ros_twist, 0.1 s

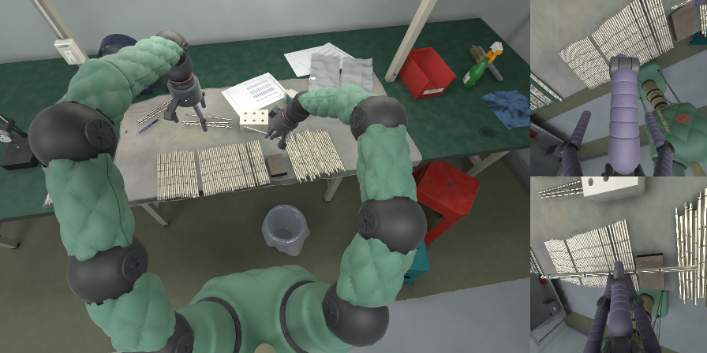R 672 -131 152, 25 41 -88, 37 -88 -30, 13. L 628 119 334, 0 0 -100, 0 -100 0, 102. Camera 43 -11 947, 49 -8 -87, -16 -99 0

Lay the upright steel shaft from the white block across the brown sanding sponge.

right_twist: {linear: {x: -0.096, y: -0.031, z: -0.091}, angular: {x: -0.58, y: 0.24, z: 0.26}}
right_gripper: {position: 0.000}
left_twist: {linear: {x: 0.000, y: 0.000, z: 0.000}, angular: {x: 0.00, y: 0.00, z: 0.00}}
left_gripper: {position: 0.102}
